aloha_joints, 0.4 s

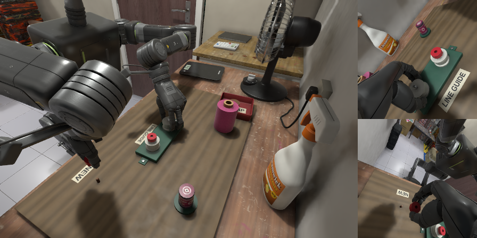R joints 142 38 -147 66 147 -115 -152, 467 -373 136, 0 0 -100, -95 30 0, 20, tips 16 29 124, 23 63 126, 7 64 125, -10 43 56, -22 41 51. L joints 103 8 -84 95 61 -78 64, 508 -112 50, 0 0 -100, -90 44 0, 40, tips 15 -18 124, 24 -73 125, 6 -74 125, -11 -43 56, -22 -42 51. Torso joints 175. Base. Camera 742 -508 459, -34 68 -65, 89 46 2
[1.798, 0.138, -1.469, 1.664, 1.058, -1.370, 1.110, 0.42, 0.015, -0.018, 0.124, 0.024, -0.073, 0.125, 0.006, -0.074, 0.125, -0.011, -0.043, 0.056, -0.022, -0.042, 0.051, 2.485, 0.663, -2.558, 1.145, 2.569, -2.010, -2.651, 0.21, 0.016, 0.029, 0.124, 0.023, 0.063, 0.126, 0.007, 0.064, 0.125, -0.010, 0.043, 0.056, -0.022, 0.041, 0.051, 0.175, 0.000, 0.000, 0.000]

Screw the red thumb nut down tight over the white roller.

[1.875, 0.137, -1.417, 1.639, 1.144, -1.418, 1.078, 0.60, 0.015, -0.010, 0.124, 0.024, -0.083, 0.125, 0.006, -0.083, 0.125, -0.010, -0.041, 0.061, -0.021, -0.039, 0.056, 2.480, 0.656, -2.551, 1.147, 2.574, -2.005, -2.641, 0.05, 0.017, 0.046, 0.119, 0.022, 0.053, 0.122, 0.007, 0.057, 0.123, -0.010, 0.042, 0.056, -0.022, 0.041, 0.051, 0.176, 0.000, 0.000, 0.000]
